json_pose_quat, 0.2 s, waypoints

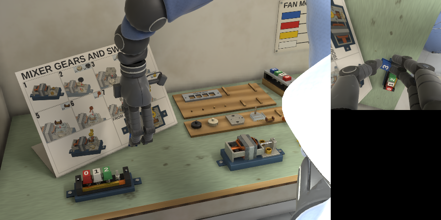R 533 -420 123, 7 -4 -100, -66 75 -8, 19, tips 0 -20 177, 15 24 178, -15 18 180. Base. Camera 184 333 662, 29 -82 -50, -95 -31 -5
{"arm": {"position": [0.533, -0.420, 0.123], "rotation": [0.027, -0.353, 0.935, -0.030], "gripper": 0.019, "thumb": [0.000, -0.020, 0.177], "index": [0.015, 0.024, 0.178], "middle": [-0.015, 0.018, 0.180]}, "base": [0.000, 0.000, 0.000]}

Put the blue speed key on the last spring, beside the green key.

{"arm": {"position": [0.551, -0.378, 0.116], "rotation": [0.004, -0.404, 0.915, 0.008], "gripper": 0.004, "thumb": [0.000, -0.012, 0.174], "middle": [-0.015, 0.005, 0.175]}}
